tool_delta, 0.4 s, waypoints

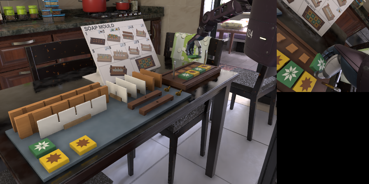R 301 313 1157, 12 98 -17, -72 20 66, 49, tips 12 7 104, 18 69 105, 3 68 105, -10 63 101, -23 65 92. Base. Camera 1166, 0 42 91, 100 1 0

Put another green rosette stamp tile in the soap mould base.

R490508532500499500485t501514499i500491499m500495498r500500500l500500500 B500500500
